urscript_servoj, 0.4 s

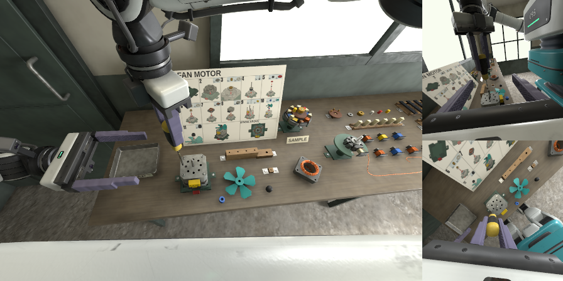R joints 116 -2 -98 87 -64 84 -45, 370 86 1067, 0 0 -100, -76 -65 0, 28. L joints 65 88 -99 115 0 57 -123, 330 174 1038, 8 -100 -5, -100 -8 0, 112. Torso joints 395. Base. Head -1 54. Camera 143 -1 1354, 59 -1 -81, -2 -100 0
servoj([2.0181, -0.0358, -1.7067, 1.5153, -1.1100, 1.4599, -0.7804]) # right
rq_move(198) # right
servoj([1.1424, 1.5323, -1.7199, 2.0062, 0.0072, 0.9997, -2.1522]) # left
rq_move(31) # left
set_torso([0.395])
set_base([0.000, 0.000, 0.0000])
set_head([-0.0171, 0.9416])

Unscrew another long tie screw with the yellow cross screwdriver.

servoj([2.0921, -0.0674, -1.8165, 1.4389, -1.0097, 1.3987, 0.0088]) # right
rq_move(255) # right
servoj([1.1437, 1.5341, -1.7187, 2.0082, 0.0065, 0.9996, -2.1493]) # left
set_torso([0.394])
set_base([0.000, 0.000, -0.0003])
set_head([-0.0169, 0.9406])
